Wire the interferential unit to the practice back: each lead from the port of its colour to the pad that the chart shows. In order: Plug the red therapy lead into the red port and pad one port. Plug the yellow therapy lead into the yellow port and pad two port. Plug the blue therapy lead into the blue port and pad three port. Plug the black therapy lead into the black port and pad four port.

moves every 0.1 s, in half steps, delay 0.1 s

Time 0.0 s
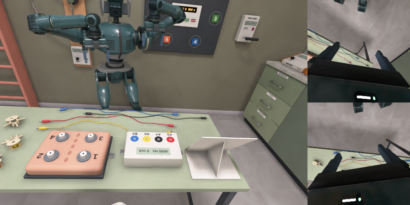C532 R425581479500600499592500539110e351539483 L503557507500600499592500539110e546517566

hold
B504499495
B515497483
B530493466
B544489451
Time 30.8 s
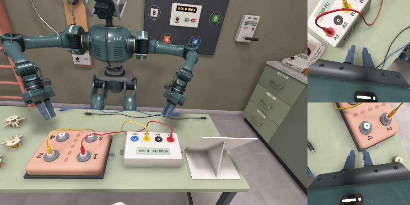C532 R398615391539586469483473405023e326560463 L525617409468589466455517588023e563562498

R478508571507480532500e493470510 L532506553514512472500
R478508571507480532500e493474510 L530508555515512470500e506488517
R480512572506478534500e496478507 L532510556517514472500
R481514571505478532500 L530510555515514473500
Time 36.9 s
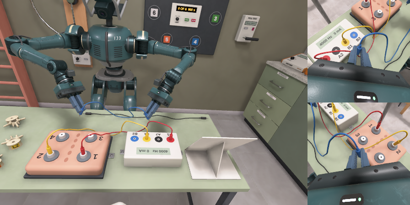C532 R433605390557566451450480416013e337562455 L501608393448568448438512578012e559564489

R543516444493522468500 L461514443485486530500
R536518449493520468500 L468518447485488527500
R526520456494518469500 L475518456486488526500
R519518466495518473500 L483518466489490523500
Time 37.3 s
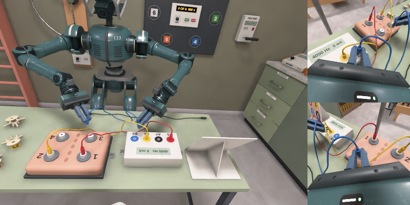C532 R443608378563549440435491425013e345574452 L493611380441550437430506571012e554572483

R511514477496514482500 L490514479492492517500
R507508487497508489500 L494510489494496511500
R503504494 L497502494
hold
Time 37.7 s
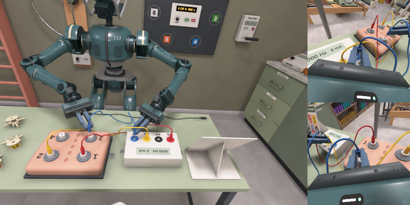C532 R445610373563538433427500432013e349586453 L490614375439538431425500566012e551580481

L500500500
hold
hold
hold
R497508503 L501508501
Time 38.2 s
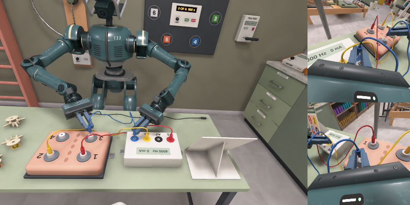C532 R446611373563538432427500432013e349586453 L490614374438537431425500566012e551581481

R497514503499500499500 L501516501
R500516503 L500516500500498500500
R501514499500500500500 L499512499
R501514499501500501500 L497514500501500499500
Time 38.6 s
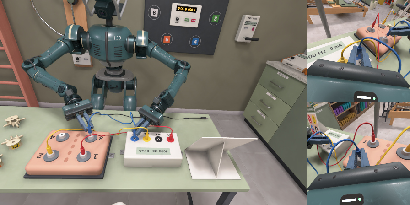C532 R445613373563537432427500432013e349588454 L490616375439537430425500566012e551582482

R499518501 L501520501
R497526503503500503500e501502499 L500524503504500499500
R497534503506500503500e503500497 L501530504507500498500
R497540503509500506500 L501538504508500497500
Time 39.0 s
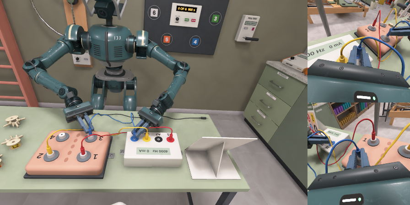C532 R445616373563537432427500432013e350589454 L490619374439537430425500566012e550584481

R496546504510502507500 L501542504510502498500
R496554504511502508500 L502550507511502497500
R496562504514500508500 L502556507513502496500
R496564504516500510500 L502560507516502496500
